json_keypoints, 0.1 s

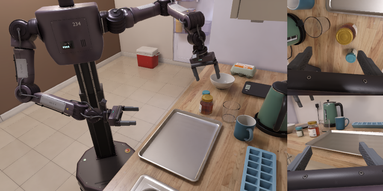R 389 235 86, 31 95 0, 95 -31 0, 100. L 356 625 214, 20 28 -94, -67 -66 -34, 96. Camera 1154 148 684, -83 15 -53, 22 97 -7
{"right": {"points": [351.9, 121.1, 86.6, 332.2, 253.8, 86.1, 446.2, 216.5, 86.6]}, "left": {"points": [331.9, 592.1, 326.9, 316.7, 587.3, 194.6, 394.9, 663.5, 233.7]}}

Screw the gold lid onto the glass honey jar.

{"done": true}
